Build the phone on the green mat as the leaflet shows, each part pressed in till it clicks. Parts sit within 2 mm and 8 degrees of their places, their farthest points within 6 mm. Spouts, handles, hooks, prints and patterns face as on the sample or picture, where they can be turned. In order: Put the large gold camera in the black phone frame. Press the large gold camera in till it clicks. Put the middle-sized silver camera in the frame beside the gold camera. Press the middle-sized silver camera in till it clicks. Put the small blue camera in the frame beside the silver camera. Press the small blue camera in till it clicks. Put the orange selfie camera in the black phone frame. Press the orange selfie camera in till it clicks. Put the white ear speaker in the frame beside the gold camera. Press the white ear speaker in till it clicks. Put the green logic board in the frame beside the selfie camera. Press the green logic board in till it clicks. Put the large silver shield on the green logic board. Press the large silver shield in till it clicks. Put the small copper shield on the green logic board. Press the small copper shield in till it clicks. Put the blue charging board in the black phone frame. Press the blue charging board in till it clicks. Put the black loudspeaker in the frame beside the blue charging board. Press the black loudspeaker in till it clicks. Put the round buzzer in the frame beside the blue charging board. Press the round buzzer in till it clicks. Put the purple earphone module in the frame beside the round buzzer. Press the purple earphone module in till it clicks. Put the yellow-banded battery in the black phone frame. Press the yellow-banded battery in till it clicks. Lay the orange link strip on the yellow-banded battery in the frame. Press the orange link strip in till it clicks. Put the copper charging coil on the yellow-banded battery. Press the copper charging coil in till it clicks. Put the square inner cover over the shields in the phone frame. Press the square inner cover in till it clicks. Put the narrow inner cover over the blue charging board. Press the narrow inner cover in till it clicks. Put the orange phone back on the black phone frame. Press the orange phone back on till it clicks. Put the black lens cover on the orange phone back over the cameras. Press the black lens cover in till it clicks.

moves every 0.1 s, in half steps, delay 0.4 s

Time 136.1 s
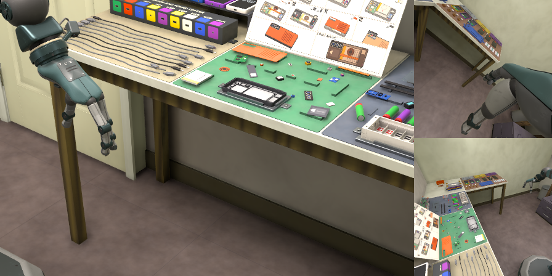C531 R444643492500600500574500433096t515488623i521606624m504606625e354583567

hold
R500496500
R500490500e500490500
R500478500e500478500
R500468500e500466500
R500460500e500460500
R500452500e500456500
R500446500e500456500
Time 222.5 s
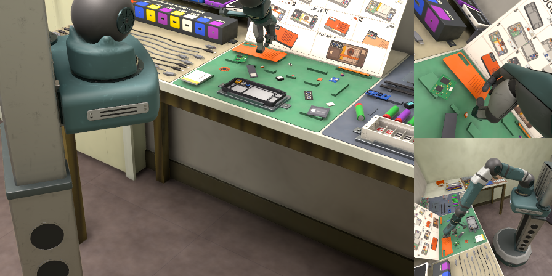C531 R537683676508600499546497589009t517529606i518562607m507543574e490567598

R502502477497512509500t500500501i500501501m500500501
R502506475497512509500t500498502
R502514475497512509500
R502520477497510509500
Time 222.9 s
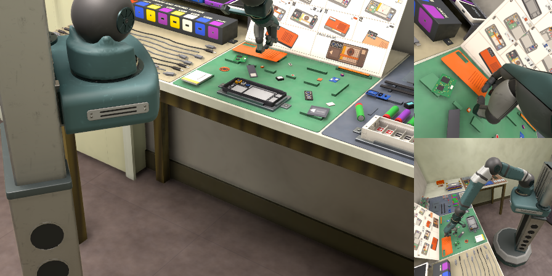C531 R537683673501600498553502585002t518533605i518558607m506543574e490567597

R501524484499508504500
R501524492500504502500
R499514496
hold
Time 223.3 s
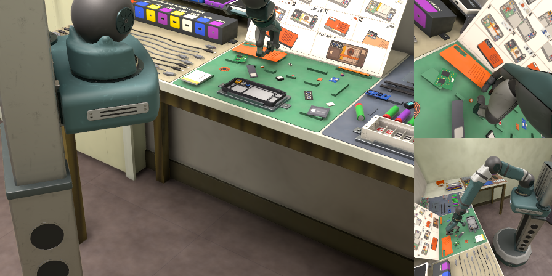C531 R537685668494600496560507580004t518533606i518560608m506543575e491566596

R500500500
hold
R500502500
R494512503500498500500
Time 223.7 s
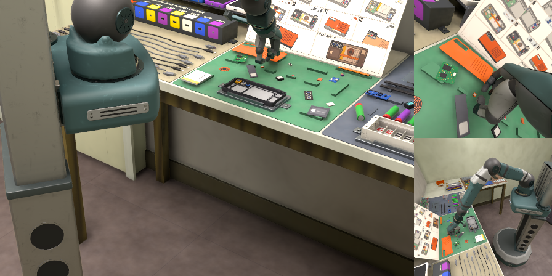C531 R537689667492600496562508578004t518533607i518560608m506543575e492568596

R489522508
R491522508500498500500
R496516503
hold
hold
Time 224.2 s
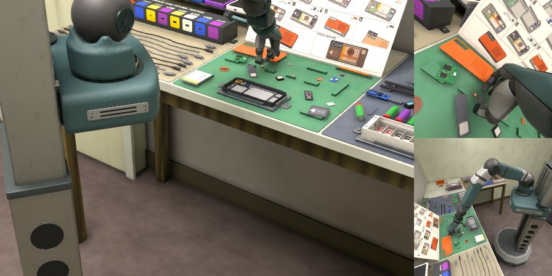C531 R536690667492600496562508578004t518533607i518560608m506543575e492569597

hold
R500500500t500505500i500495500
hold
Ri501495500
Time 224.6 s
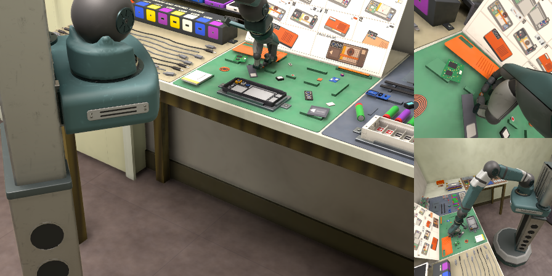C531 R535693668492600496561508579004t518533607i518560608m506543575e493571598

Ri501494500
Rt500499500i500497500
Rt500499498i500498498m500500499
Rt500502497i500498497m500500497
hold
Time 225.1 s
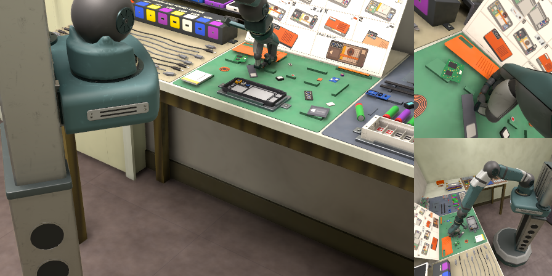C531 R535693668492600496561508579000t518537607i519556608m506543574e493571598

Rt501504499i501497499m500500497
Rm500500497
Rm500500497
Rm500500497
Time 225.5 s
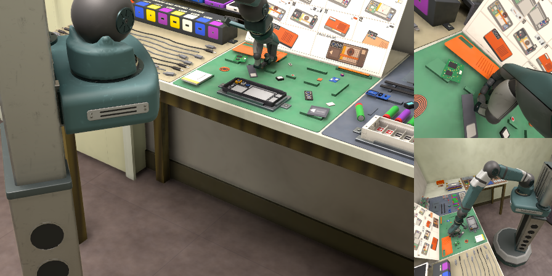C531 R535693668492600496561508579000t518536606i519554607m506543573e493571598

Rm500500497
R500498500
R500492500m500500497
R499482496
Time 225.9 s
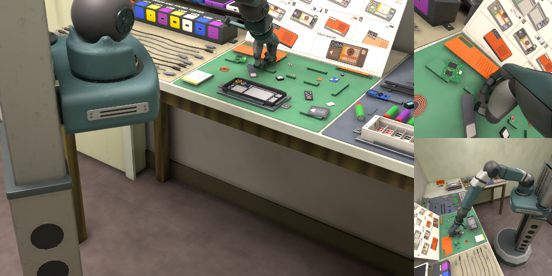C531 R535693668492600496561508579000t518536606i519554608m506543569e493571598

R498472490
R498474490
hold
hold
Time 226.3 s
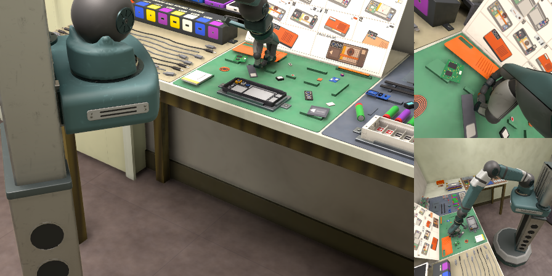C531 R535692668492600496561508579000t518536606i519554608m506543566e492571598

R502500500
hold
hold
R484490476
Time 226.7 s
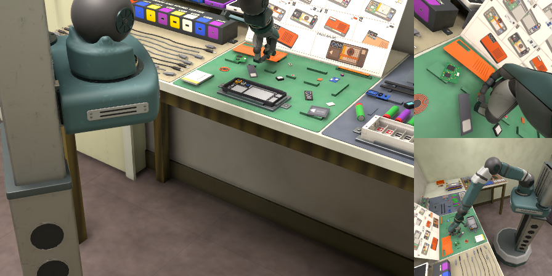C531 R535688666492600496561508579000t518536606i519554608m506543565e492567596

R467482451
R453484429
R447494418498500500500
R445500414
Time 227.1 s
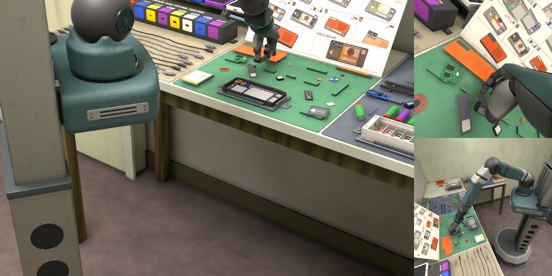C531 R535688666492600496561508579000t518536606i519554608m506543565e492567596

R442500412498498500500
R442500412
R445502416
R459512438
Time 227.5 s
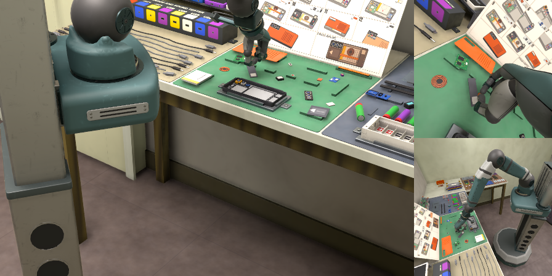C531 R527685653493600496561508579000t518536606i519554608m506543565e489557591

R473518460
R487514482
R495506493498500500500
hold
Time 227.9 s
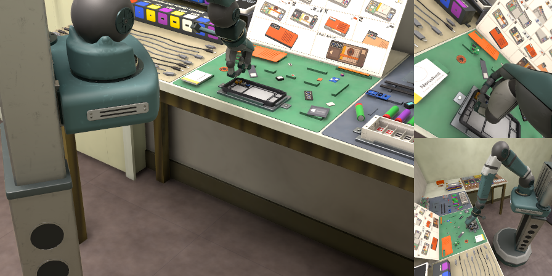C531 R515685636493600495560508579000t518536606i519554608m506543565e485549587

hold
R503504504
R503506504
R502508502
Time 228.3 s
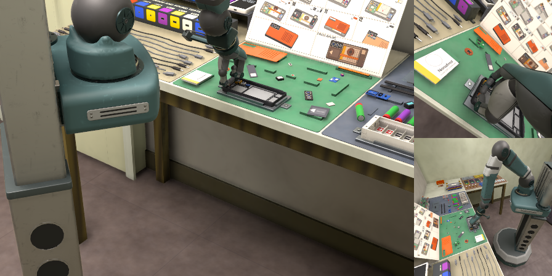C531 R511688630493600495560508579000t518536606i519554608m506543565e485549587

R500506500
hold
R500500500
hold
